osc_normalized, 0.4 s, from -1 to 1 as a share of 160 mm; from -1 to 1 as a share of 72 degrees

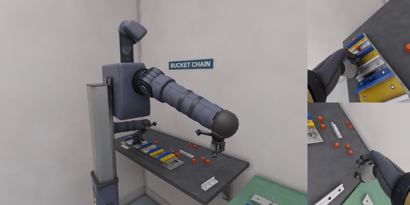R 461 -243 119, 0 0 -100, 77 64 0, 15, tips 15 32 124, 24 62 125, 7 62 125, -10 40 66, -22 40 59. L 251 316 50, 0 5 -100, 17 -98 -5, 2, tips 15 -37 124, 24 -55 125, 6 -54 125, -10 -43 56, -22 -42 51. Base. Camera -323 -890 617, 50 85 -18, 86 -51 -2

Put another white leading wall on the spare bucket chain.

[0.000, 0.000, 0.000, 0.000, 0.000, 0.000, 0.69, 0.000, 0.000, 0.000, 0.000, 0.000, 0.000, 0.000, 0.000, 0.000, 0.000, 0.000, 0.000, 0.000, 0.000, 0.000, 0.057, -0.066, 0.153, 0.000, 0.000, -0.056, 0.71, 0.000, 0.046, 0.002, 0.000, -0.048, 0.001, 0.001, -0.055, 0.002, 0.002, 0.003, 0.013, 0.000, 0.000, 0.000, 0.000, 0.000, 0.000]
